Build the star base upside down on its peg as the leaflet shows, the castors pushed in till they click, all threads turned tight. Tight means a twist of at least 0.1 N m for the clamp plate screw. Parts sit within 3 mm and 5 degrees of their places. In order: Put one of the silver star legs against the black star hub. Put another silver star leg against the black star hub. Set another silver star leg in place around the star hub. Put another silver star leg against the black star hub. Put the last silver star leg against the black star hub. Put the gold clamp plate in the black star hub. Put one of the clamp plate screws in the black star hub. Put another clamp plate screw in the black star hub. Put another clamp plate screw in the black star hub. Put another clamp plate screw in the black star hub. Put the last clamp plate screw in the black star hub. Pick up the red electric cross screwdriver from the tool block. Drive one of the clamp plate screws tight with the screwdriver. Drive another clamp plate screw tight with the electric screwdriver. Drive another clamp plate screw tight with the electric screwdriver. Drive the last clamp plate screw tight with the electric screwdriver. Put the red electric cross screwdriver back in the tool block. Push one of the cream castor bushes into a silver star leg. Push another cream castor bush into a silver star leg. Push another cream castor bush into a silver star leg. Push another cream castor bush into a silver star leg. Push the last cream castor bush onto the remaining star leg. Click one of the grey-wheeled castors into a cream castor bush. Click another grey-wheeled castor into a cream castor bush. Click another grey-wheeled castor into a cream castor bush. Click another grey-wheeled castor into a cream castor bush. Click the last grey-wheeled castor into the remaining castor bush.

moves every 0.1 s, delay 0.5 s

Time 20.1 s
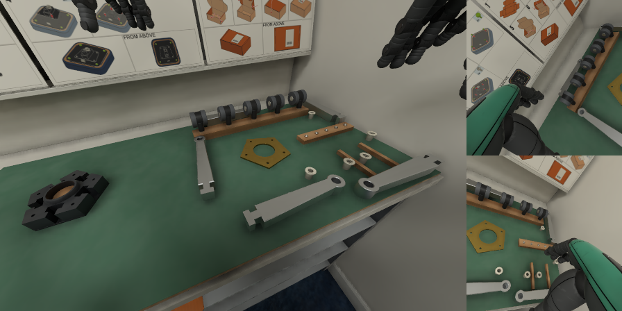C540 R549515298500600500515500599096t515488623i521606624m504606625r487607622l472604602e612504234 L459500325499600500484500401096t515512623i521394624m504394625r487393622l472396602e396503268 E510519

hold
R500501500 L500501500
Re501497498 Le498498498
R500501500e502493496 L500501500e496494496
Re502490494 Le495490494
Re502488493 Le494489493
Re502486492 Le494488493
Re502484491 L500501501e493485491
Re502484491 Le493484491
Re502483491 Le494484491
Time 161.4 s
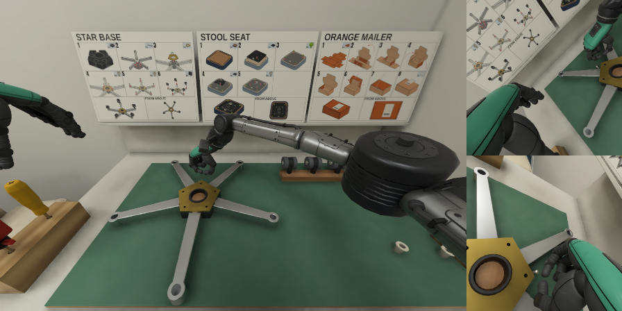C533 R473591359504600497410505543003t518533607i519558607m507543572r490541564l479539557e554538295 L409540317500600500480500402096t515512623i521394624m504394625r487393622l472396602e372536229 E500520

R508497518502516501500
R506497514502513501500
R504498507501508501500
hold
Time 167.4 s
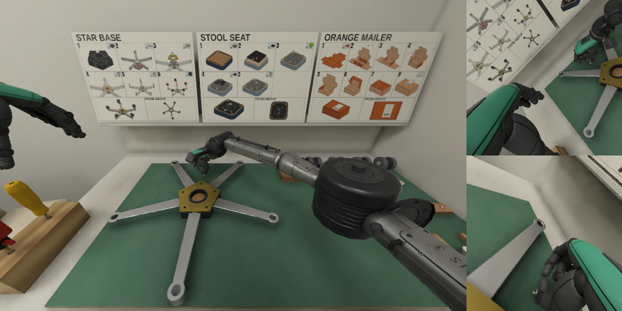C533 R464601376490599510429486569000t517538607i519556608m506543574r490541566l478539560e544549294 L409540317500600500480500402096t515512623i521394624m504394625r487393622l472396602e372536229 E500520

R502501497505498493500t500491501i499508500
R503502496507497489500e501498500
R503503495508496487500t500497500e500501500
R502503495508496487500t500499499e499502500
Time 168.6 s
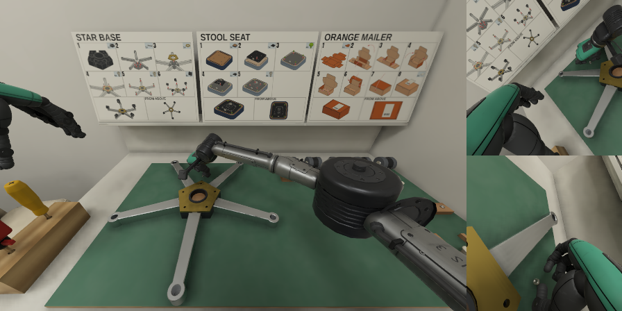C533 R467603374518593531420496560009t517529606i518564608m506543574r490541566l478539560e544548294 L409540317500600500480500402096t515512623i521394624m504394625r487393622l472396602e372536229 E500520

R500500500
hold
hold
R501504500
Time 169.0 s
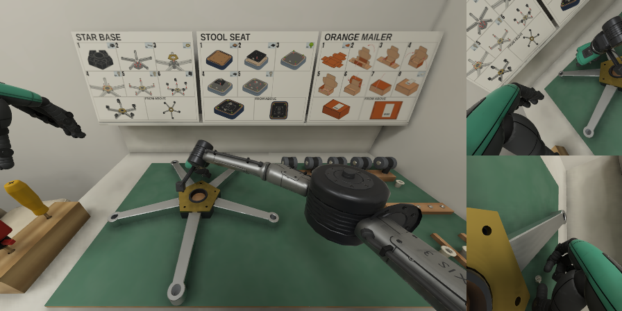C533 R468605375532584543417503556009t517529606i518564608m506543574r490541566l478539560e541551293 L409540317500600500480500402096t515512623i521394624m504394625r487393622l472396602e372536229 E500520

R502507500
R502508500
R501506500
hold
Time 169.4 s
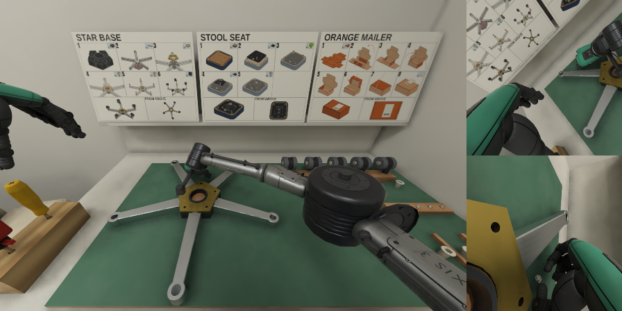C533 R468605375535582546417504555009t517529606i518564608m506543574r490541566l478539560e540551292 L409540317500600500480500402096t515512623i521394624m504394625r487393622l472396602e372536229 E500520

R500504499
Ri499501501
hold
hold
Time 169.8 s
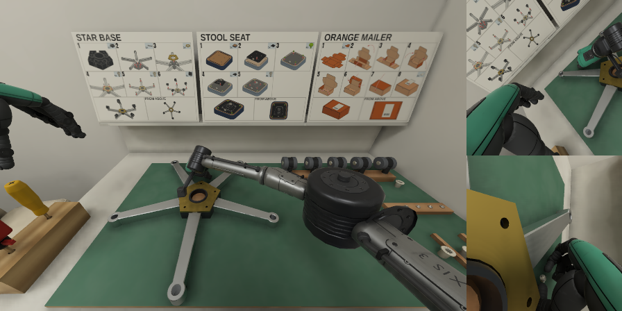C533 R468607376534582546417504555009t517529606i518564607m506543574r490541566l478539560e540552292 L409540317500600500480500402096t515512623i521394624m504394625r487393622l472396602e372536229 E500520

R501502499
R500501499
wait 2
Rt500503500i500498501
Rt500505500i500496500
Ri500495500
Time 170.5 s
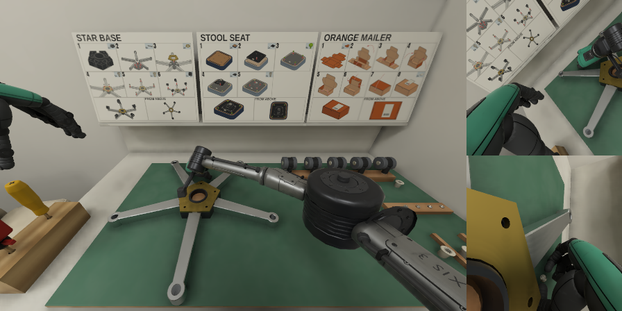C533 R468607376534582546417503555010t517529606i518564607m506543574r490541566l478539560e540553293 L409540317500600500480500402096t515512623i521394624m504394625r487393622l472396602e372536229 E500520

Ri501495500
Rt500502500i501495500
Ri501494500
Rt500502500
Rt500502500i500494500
Rt500502500i500497500
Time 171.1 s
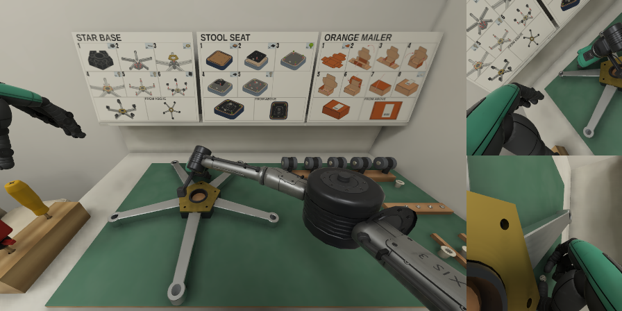C533 R468607376534582546417504555005t517533606i518563608m506543574r490541566l478539560e540553292 L409540317500600500480500402096t515512623i521394624m504394625r487393622l472396602e372536229 E500520

Rt501499499i501498498r500500499
Rt501501498i501496497m500500497r500500497l501500498
hold
Rt500503498m500500497r500500497l501500497
